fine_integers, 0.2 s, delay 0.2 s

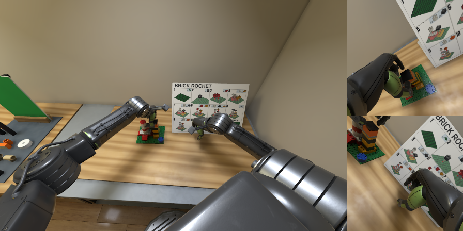R 373 -355 110, 2 1 -100, 97 -25 1, 28, tips 15 17 124, 15 76 125, 6 44 74, -10 41 66, -22 39 60. L 541 -195 134, -7 -4 -100, -85 53 4, 24, tips 17 -20 107, 17 -72 108, 7 -44 65, -10 -42 58, -22 -41 52. Base. Head -31 46. Camera 92 -45 662, 59 -36 -72, -52 -86 0
37277,-35522,10987,-24798,-19260,-346,2753,1502,1735,12436,1515,7611,12546,638,4365,7403,-963,4054,6608,-2160,3916,5967,54130,-19497,13397,14867,-26738,39,2367,1726,-1981,10739,1710,-7248,10787,656,-4448,6503,-1038,-4191,5774,-2207,-4093,5194,0,0,0,-5450,8012

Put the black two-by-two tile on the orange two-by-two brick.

37255,-35534,10989,-24799,-19262,-349,2751,1491,1737,12459,1507,7630,12548,637,4371,7453,-964,4062,6616,-2091,3915,5958,54077,-19455,13781,15214,-27351,12,1130,1747,-2806,10581,1760,-6329,10685,655,-4376,7338,-988,-4020,6520,-2096,-3858,5922,-2,1,-2,-5425,8012
